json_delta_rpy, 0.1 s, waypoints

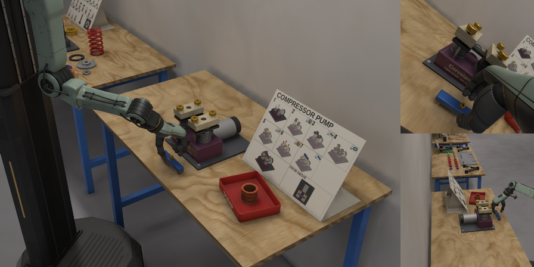R 451 72 63, 0 0 -100, 62 78 0, 42, tips 19 25 148, 30 86 150, 8 87 150, -13 48 80. Base. Camera 1029 -1315 1103, -27 80 -54, 95 31 -1

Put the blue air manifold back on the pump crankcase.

{"arm": {"position": {"x": -0.1, "y": 0.0, "z": -21.8}, "rotation": {"roll": 0.0, "pitch": -0.4, "yaw": -0.4}, "grip": 0.33, "thumb": {"thumb_x": 0.0, "thumb_y": 3.5, "thumb_z": 0.0}, "index": {"index_x": 0.0, "index_y": -2.0, "index_z": 0.0}, "middle": {"middle_x": 0.0, "middle_y": -3.5, "middle_z": 0.0}, "ring": {"ring_x": 0.0, "ring_y": -0.1, "ring_z": -0.2}}, "base": {"forward": -0.5, "left": -0.1, "turn_left": 0.0}}
